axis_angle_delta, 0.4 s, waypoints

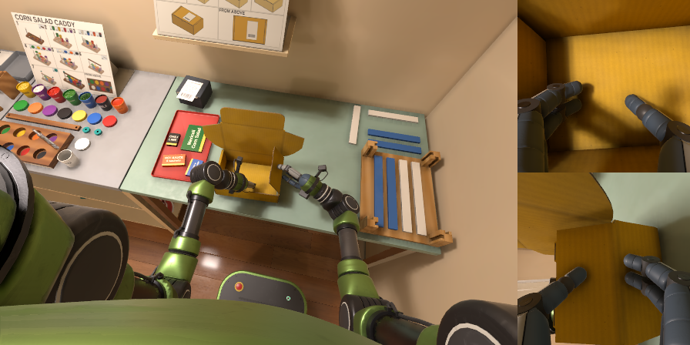R 518 13 104, 48 80 -36, 5 -44 -90, 44, tips 0 -29 144, 12 31 146, -12 32 145. L 487 171 23, 46 2 -89, -10 -99 -8, 50, tips 0 34 145, 12 -33 147, -12 -34 147. Base. Camera 91 13 891, 45 10 -89, 21 -98 0

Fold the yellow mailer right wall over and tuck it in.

right position: 0.4 1.2 -1.6; rotation: -0.98 -0.15 -0.14 20.9; gripper: 4.3; thumb: 0.0 -0.2 0.1; index: 0.0 0.0 0.1; middle: 0.0 -0.2 0.1
left position: -0.2 -0.1 -1.1; rotation: 0.84 0.55 0.02 1.2; gripper: 5.9; thumb: 0.0 1.1 0.2; index: 0.0 0.0 0.0; middle: 0.0 0.3 0.0
base: 0.0 0.0 0.0
